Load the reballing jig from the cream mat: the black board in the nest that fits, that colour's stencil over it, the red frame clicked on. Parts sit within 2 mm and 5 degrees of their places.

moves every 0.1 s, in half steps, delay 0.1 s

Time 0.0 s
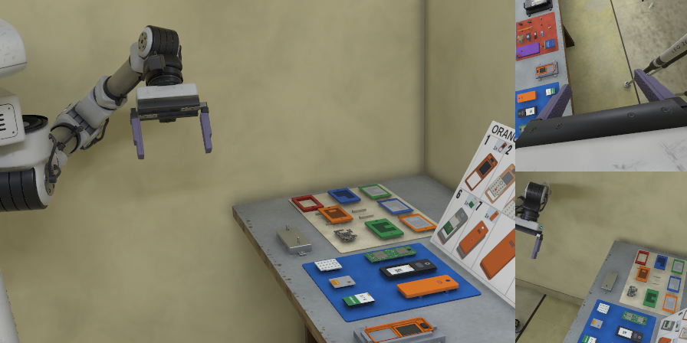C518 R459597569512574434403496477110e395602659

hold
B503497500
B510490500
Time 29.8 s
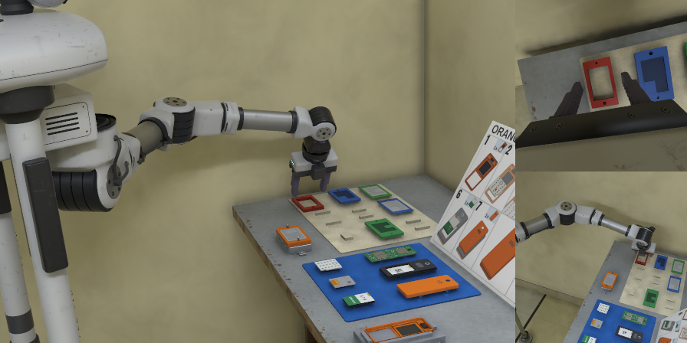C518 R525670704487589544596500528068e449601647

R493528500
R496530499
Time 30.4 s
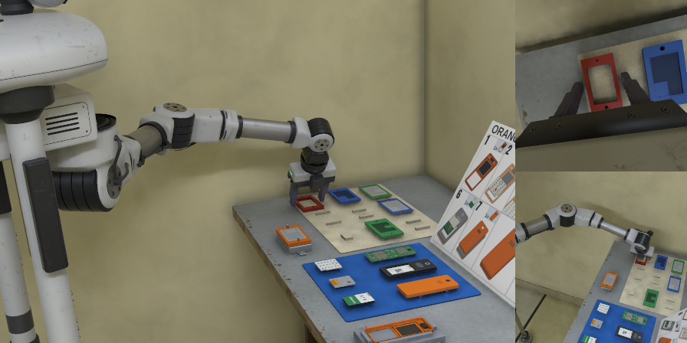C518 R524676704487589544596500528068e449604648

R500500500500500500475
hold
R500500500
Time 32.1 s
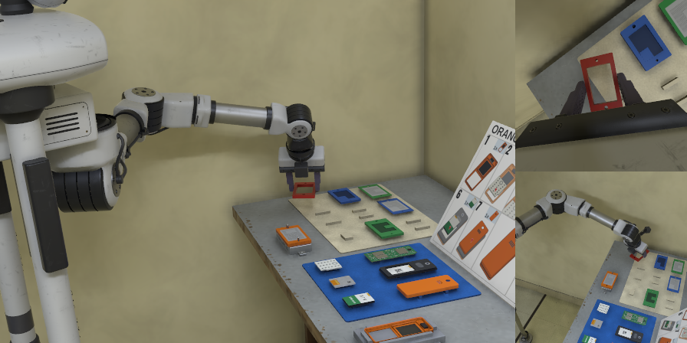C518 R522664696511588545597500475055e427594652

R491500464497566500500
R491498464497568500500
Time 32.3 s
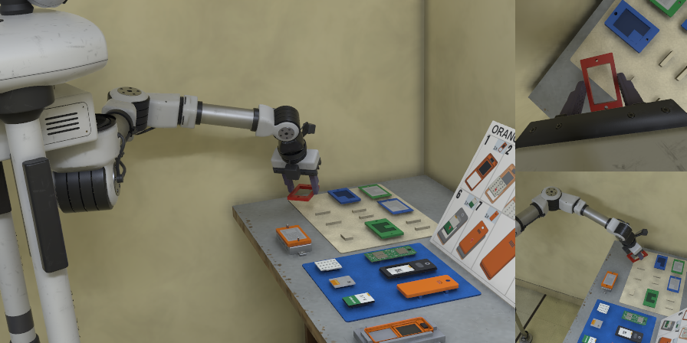C518 R521664692522588541588501452055e419594652

R494498464500568500500
R494500464500566500500
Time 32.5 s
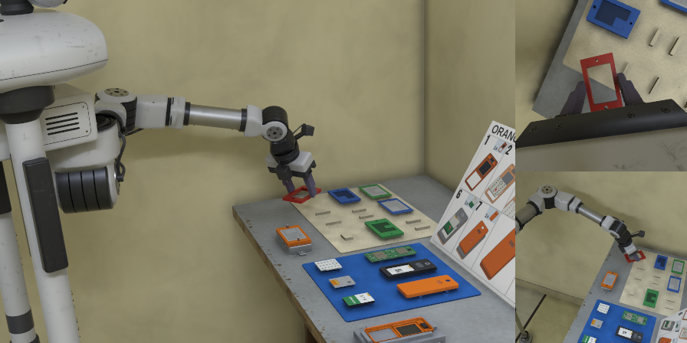C518 R521664688531589534573500431055e413594652

R493500463500566500500
R493498463498568499500
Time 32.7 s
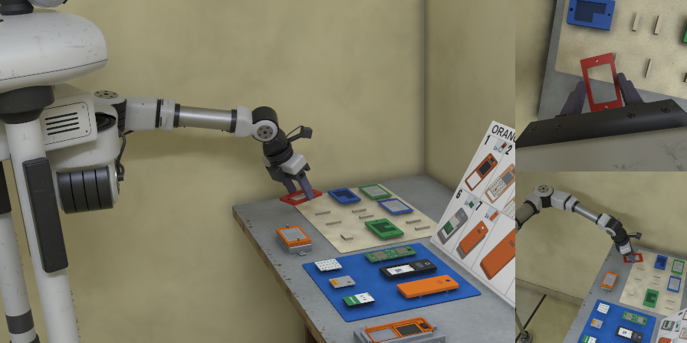C518 R520664684539589525554500416055e409596651

R493498463500568500500
R494498464500568500500
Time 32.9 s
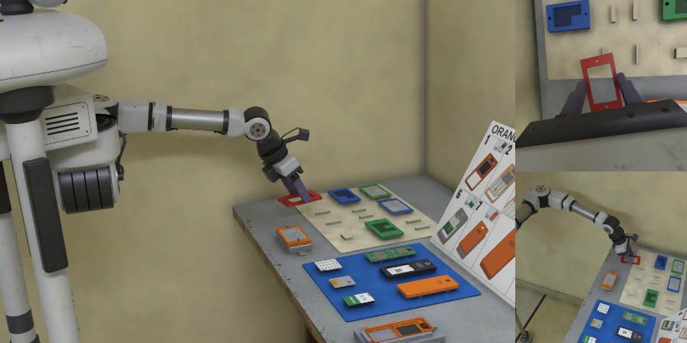C518 R519664680544589514531500405055e405599651

R493500465499568502500
R491500464499568502500
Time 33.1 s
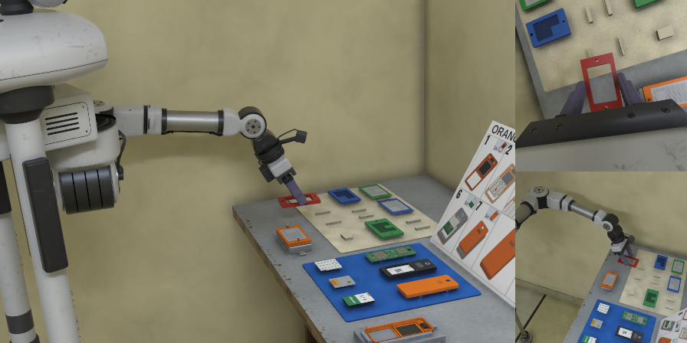C518 R518663676546589503507500400055e404602651

R493498463500568500500
R493498463500568500500
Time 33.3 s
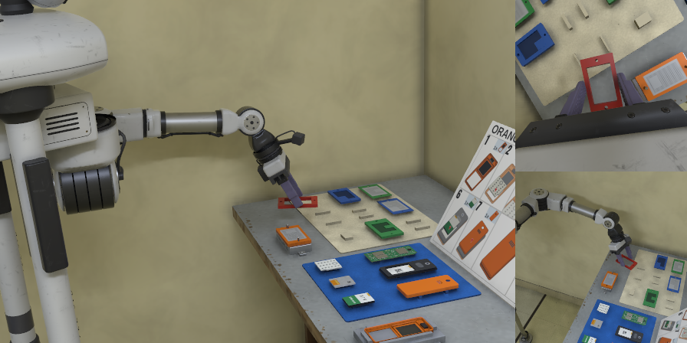C518 R517663672545589491482500402055e404605651

R494500461500568500500
R494498464500568500500
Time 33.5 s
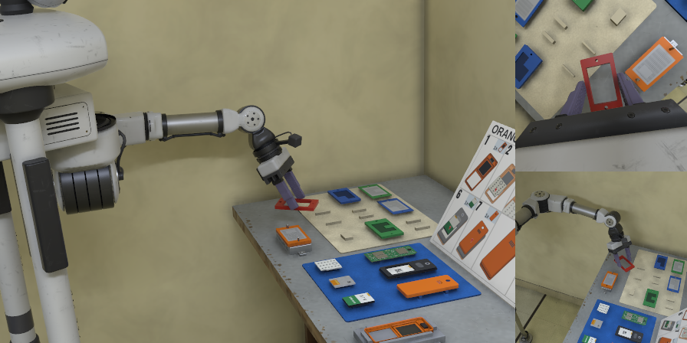C518 R517663668542589480458500409055e407607651

R493498463500566500500
R493498463500566500500
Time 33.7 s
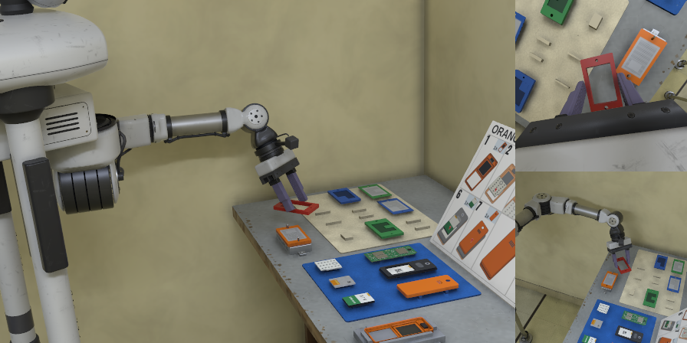C518 R516663664536589471436500423055e410609652

R494500461500568500500
R493504458500564500500
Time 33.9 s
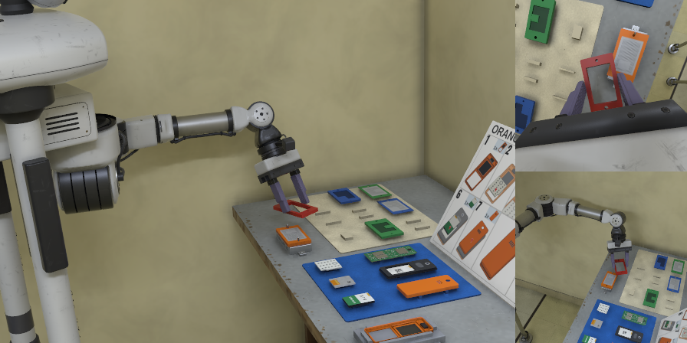C518 R515663660528589463419500441055e414610652

R491508454500558500500
R490512459502540501500
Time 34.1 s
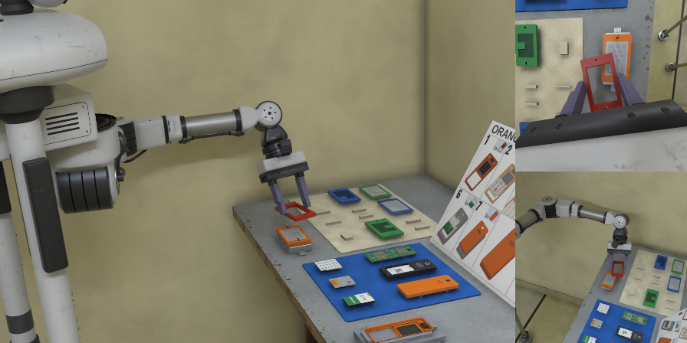C518 R514663655519589457408501461055e418610652

R492514467502520501500
R497510480
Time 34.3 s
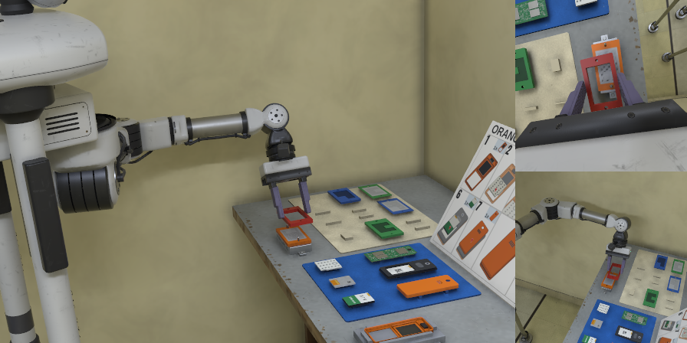C518 R513665651512589456404500473055e419611652

hold
R500500500
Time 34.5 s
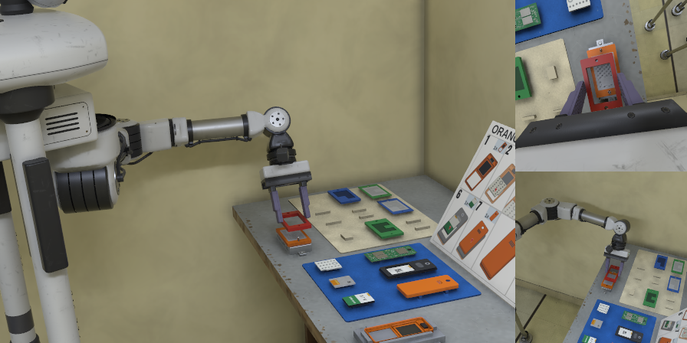C518 R513666649512589456403500475055e418611652

hold
hold
R499500492
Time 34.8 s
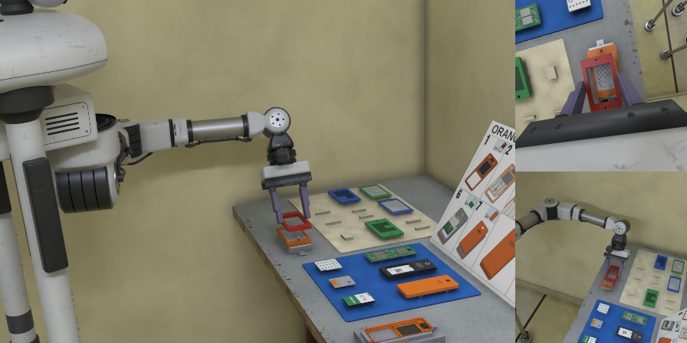C518 R513666649512589456403500474055e418611652

R497502483
R495504479
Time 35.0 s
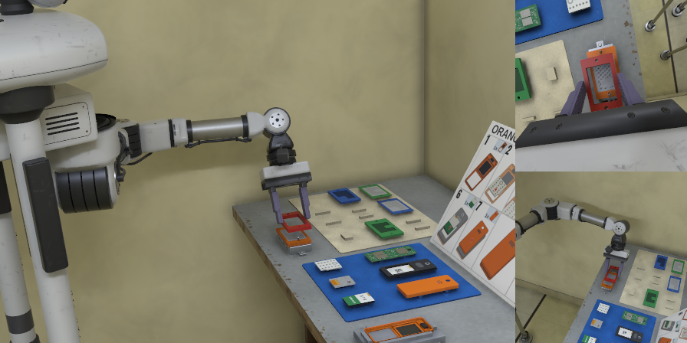C518 R513666647512589456403500474055e418611652

R495504479
R497502483
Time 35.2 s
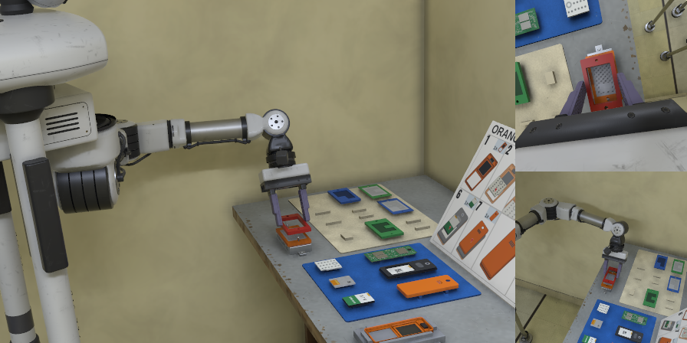C518 R512666645512589456403500474055e417611652

R498502489
R499504494
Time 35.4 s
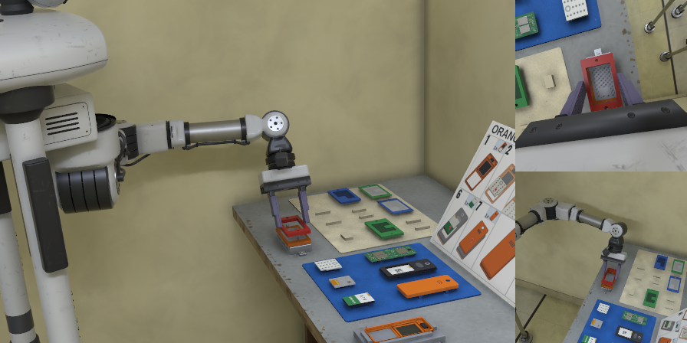C518 R512666644512589456403500474055e416612652

R500506497
R500506500
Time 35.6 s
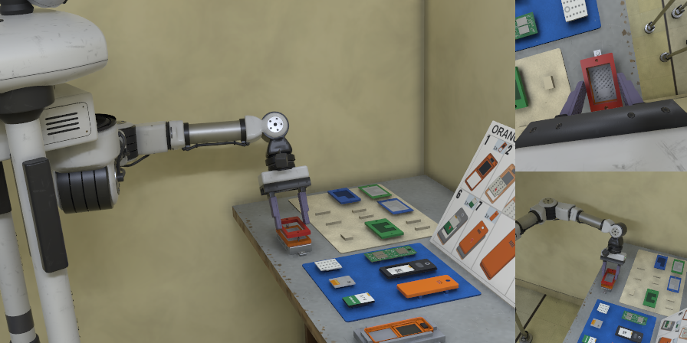C518 R512667643512589456403500474055e416612652

R500508500
R500510500
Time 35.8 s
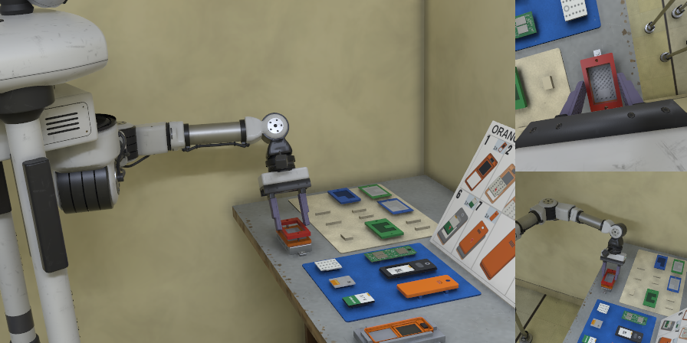C518 R512668643512589456403500474055e416612652

R500512500
R500510500
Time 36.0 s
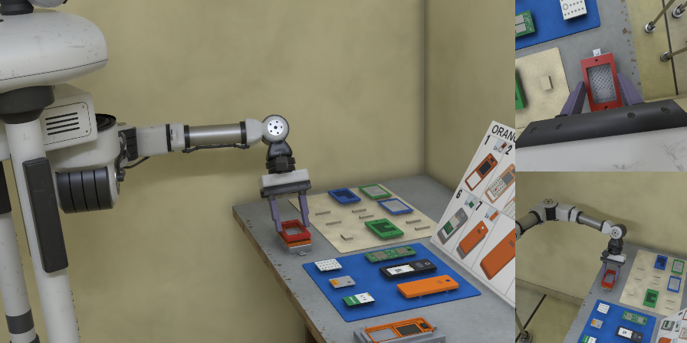C518 R512669643512589456403500474055e416613652

R500508500
R500506500
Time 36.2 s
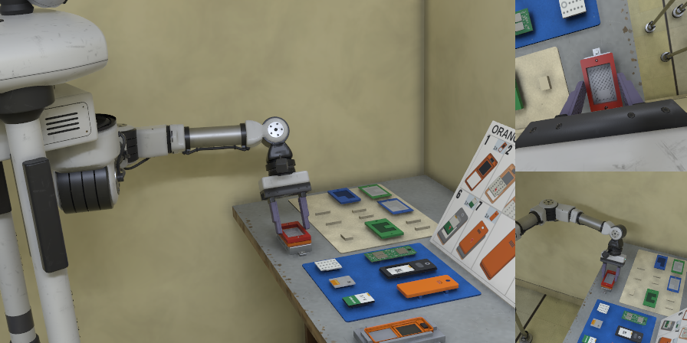C518 R512670643512589456403500474055e416613652

R500508500
R500506500500500500500
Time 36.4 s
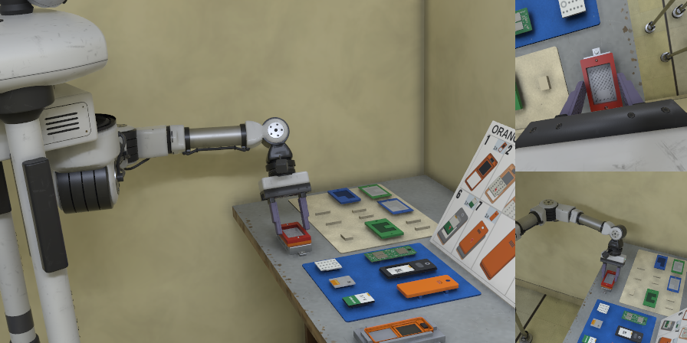C518 R512670643512589455403500474055e416614652

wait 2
R500504500
R500500500
R500498500
R500496500
hold
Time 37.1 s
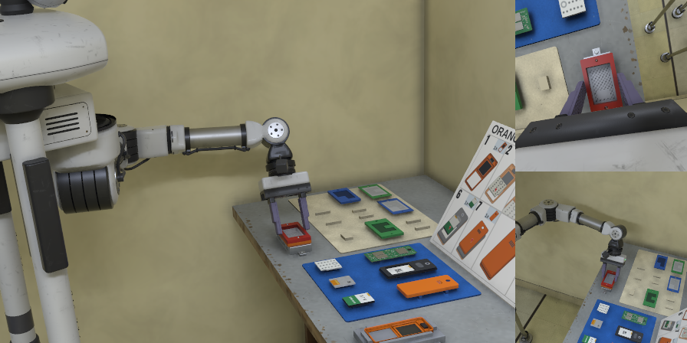C518 R512670643512589455403500474055e416614652

hold
hold
R500500500500500500510
R500500500500500500508
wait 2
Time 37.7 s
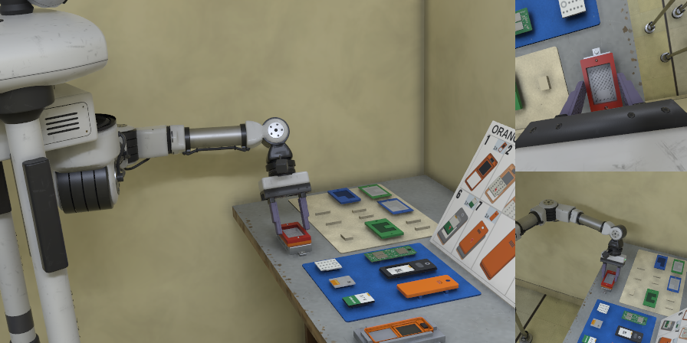C518 R512670643512589455403500474055e416614652

hold
hold
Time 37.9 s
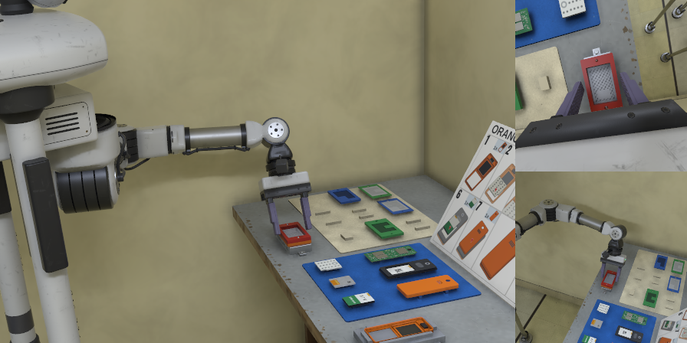C518 R512670643512589455403500474063e416614652

R500498500
R500484500
R500466500500500500540
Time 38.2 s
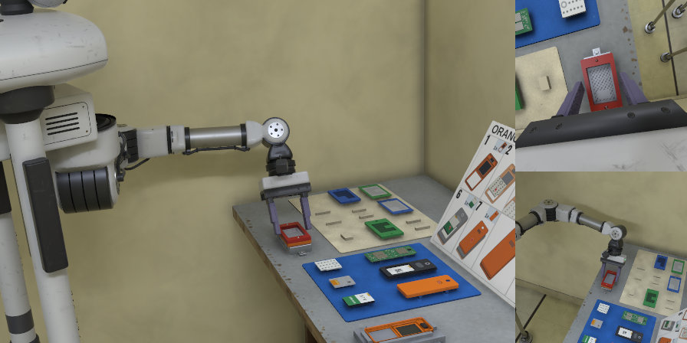C518 R512670643512589455403500474063e416613652

R499442504500500500540
R499420509500500500540
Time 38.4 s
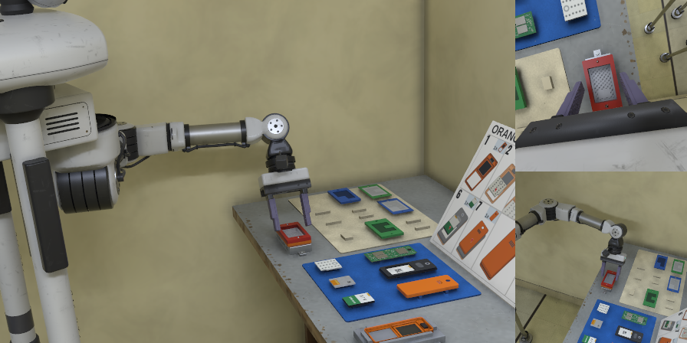C518 R512665644512589455403500474063e416610652

R495410516500500500540
R493412520500500500530
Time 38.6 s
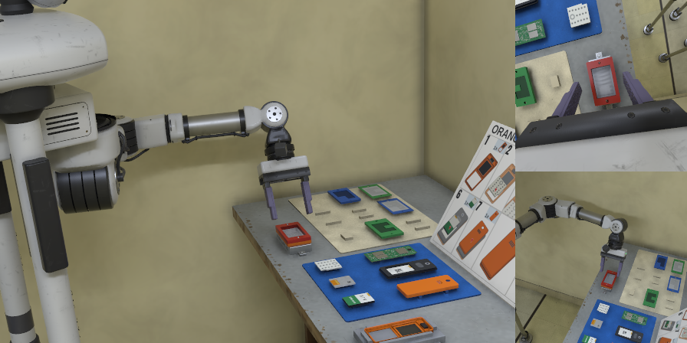C518 R512656645512589456403500474087e416605652

R494432518
R498456513
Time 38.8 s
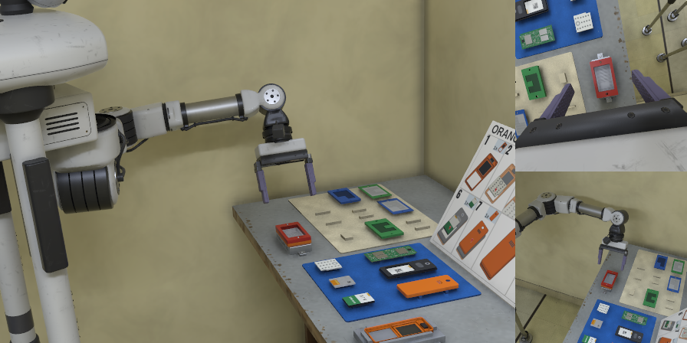C518 R511647647512589456403500474103e416601652

R500480507
hold
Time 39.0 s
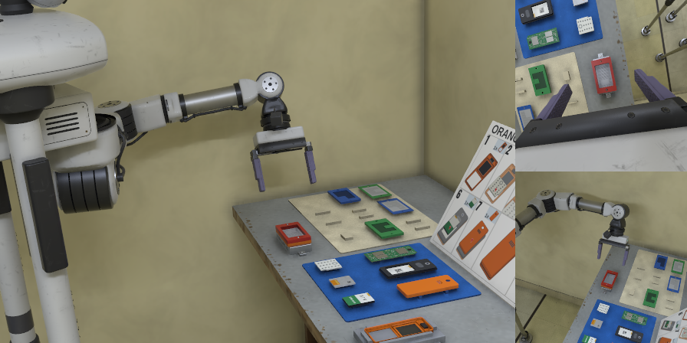C518 R511643648512589456403500474110e416600652

R500500500
hold
